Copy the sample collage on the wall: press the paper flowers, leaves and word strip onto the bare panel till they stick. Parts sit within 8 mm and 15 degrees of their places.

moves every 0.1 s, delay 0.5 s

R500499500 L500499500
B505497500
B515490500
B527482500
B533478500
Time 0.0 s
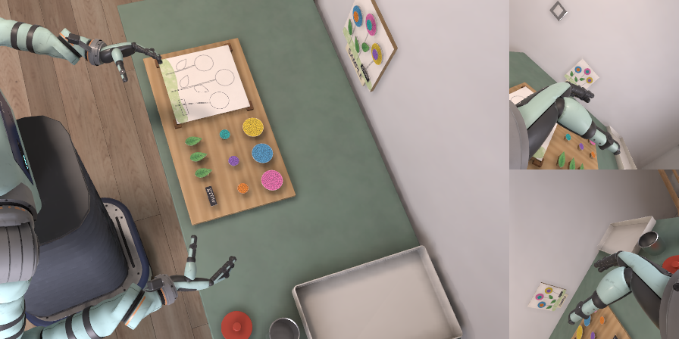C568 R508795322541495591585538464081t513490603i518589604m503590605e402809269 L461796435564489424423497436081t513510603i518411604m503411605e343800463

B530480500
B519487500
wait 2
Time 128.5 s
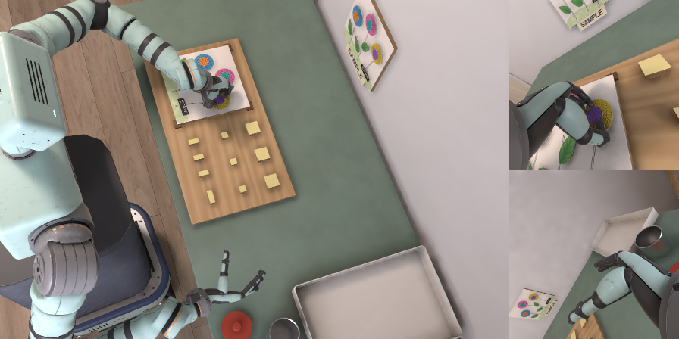C568 R526815319541495591585538464081t513490603i518589604m503590605e420826263 L510858448507598482428492431022t513485591i514438591m505464559e427800478

L508501507504500497500
L504504504
L500506501
L499505500
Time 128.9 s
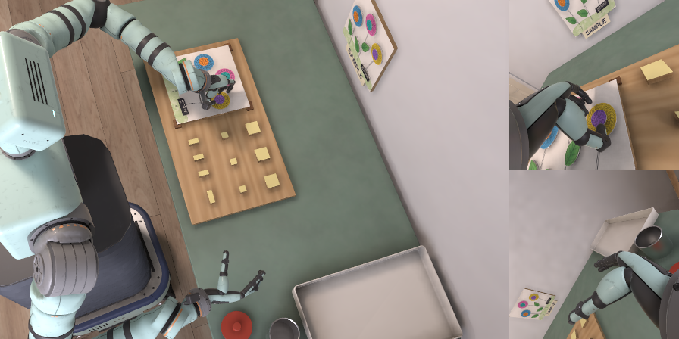C568 R525815319541495591585538464081t513490603i518589604m503590605e420826263 L512855450513599490428503430027t513488590i513432591m505464562e427799478

L499503500t501500500
hold
Lt502501501
hold
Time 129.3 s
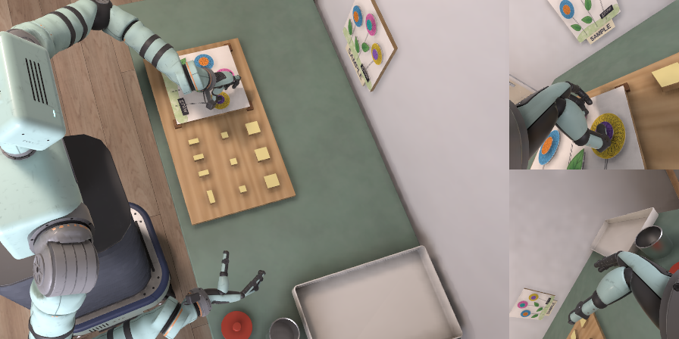C568 R526815319541495591585538464081t513490603i518589604m503590605e420826263 L516856453517598495428508431027t513488590i513433591m505464562e428801477

Lt501501501
Lt499504501i500497500
L499497501499500499500t499511507i500492506
L498489502498500498500t498518512i500487513
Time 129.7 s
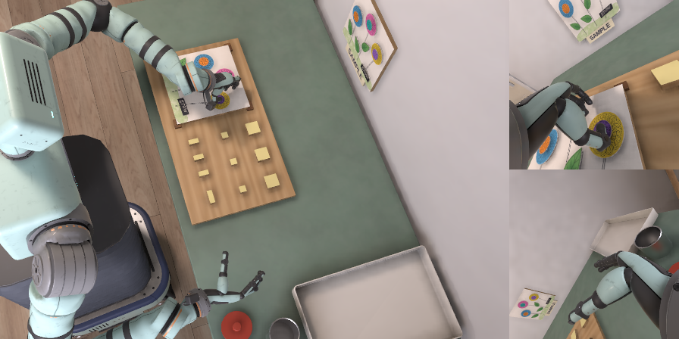C568 R525815319541495591585538464081t513490603i518589604m503590605e420826263 L515857453516598494428508431026t514487590i513433591m505464562e428801477

L495479504496500497500t499519511i500492511
L492471506495500497500t499512506i500496505e489483515
L490463509493500497500t500501502i500499501
L488459512492501496500t500496501
L486459515492501496500
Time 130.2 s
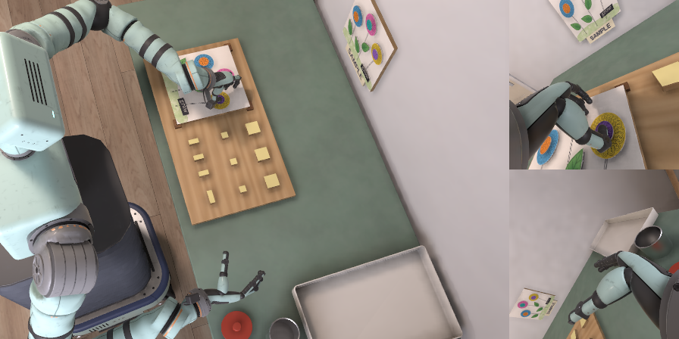C568 R526815319541495591585538464081t513490603i518589604m503590605e420826263 L516854454518598493428508431038t514494597i513424599m505464562e427800478

L485461516492500497500t500498500
L486465515492500497500
L488470513493501497500
L490477510495501498500
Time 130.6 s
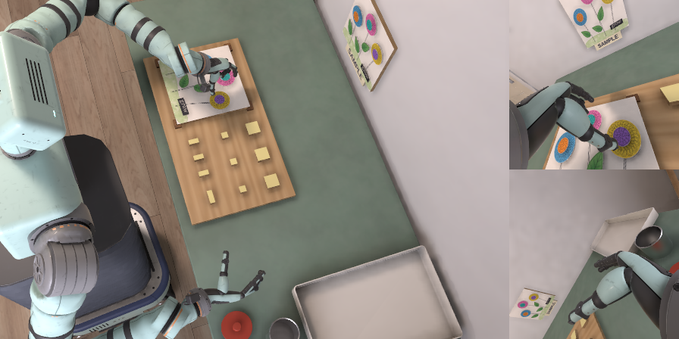C568 R526815319541495591585538464081t513490603i518589604m503590605e420826263 L512840457523596483428505430050t512504604i513419604m505464562e420791485

L493484507497500499500
L496491503
L499496500499500500500
hold
